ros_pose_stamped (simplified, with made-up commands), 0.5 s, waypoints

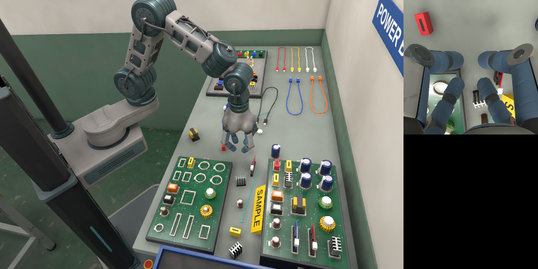R 377 -363 886, -1 0 -100, -22 -97 0, 32, tips 0 -26 157, 26 0 157, 0 26 157, -26 0 158. Base. Camera -81 -801 1531, 42 60 -68, 75 -65 -12
pose: {position: {x: 0.3774, y: -0.3628, z: 0.8856}, orientation: {x: 0.994, y: -0.113, z: -0.004, w: 0.001}}
gripper: {position: 0.0325}
thumb: {thumb_x: 0.0000, thumb_y: -0.0256, thumb_z: 0.1572}
index: {index_x: 0.0259, index_y: 0.0000, index_z: 0.1571}
middle: {middle_x: 0.0000, middle_y: 0.0259, middle_z: 0.1574}
ring: {ring_x: -0.0257, ring_y: 0.0000, ring_z: 0.1576}
base: {forward: 0.0000, left: 0.0000, turn_left: 0.000}

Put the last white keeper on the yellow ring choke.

pose: {position: {x: 0.5367, y: -0.3220, z: 0.8783}, orientation: {x: 0.992, y: -0.126, z: -0.002, w: -0.001}}
gripper: {position: 0.0328}
thumb: {thumb_x: 0.0000, thumb_y: -0.0255, thumb_z: 0.1571}
index: {index_x: 0.0255, index_y: 0.0000, index_z: 0.1569}
middle: {middle_x: 0.0000, middle_y: 0.0257, middle_z: 0.1571}
ring: {ring_x: -0.0254, ring_y: 0.0000, ring_z: 0.1573}
